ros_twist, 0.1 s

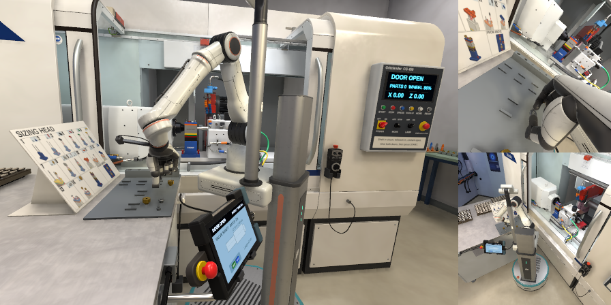R 259 332 960, 3 -3 -100, 62 -78 4, 5, tips 25 47 155, 25 83 157, 9 64 91, -15 60 82, -31 59 74. Base. Camera -393 911 1273, 49 -85 -20, -86 -51 4

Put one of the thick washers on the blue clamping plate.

twist: {linear: {x: 0.057, y: -0.076, z: 0.135}, angular: {x: 0.00, y: 0.00, z: -0.08}}
gripper: {position: 0.000}
thumb: {thumb_x: 0.000, thumb_y: 0.000, thumb_z: 0.000}
index: {index_x: 0.000, index_y: 0.000, index_z: 0.000}
middle: {middle_x: 0.000, middle_y: 0.000, middle_z: 0.000}
ring: {ring_x: 0.000, ring_y: 0.000, ring_z: 0.000}
little: {little_x: 0.000, little_y: 0.000, little_z: 0.000}
cmd_vel: {linear: {x: 0.000, y: 0.000}, angular: {z: 0.00}}
